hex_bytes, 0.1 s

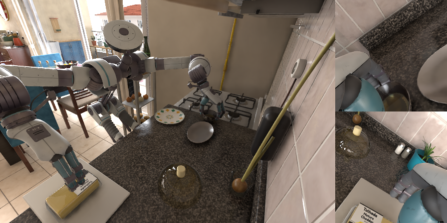R -291 383 294, 0 100 0, 84 0 -54, 97, tips 21 -1 153, 30 117 155, 6 117 155. L 261 475 768, 0 100 0, -85 0 53, 70, tips 21 -9 153, 30 -100 155, 6 -99 154. Camera 510, 1 51 86, 100 -2 0

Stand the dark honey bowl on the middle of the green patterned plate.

8008008008008008002F48008008008008008008008008008038127A6800800800889800800800800800800800800800
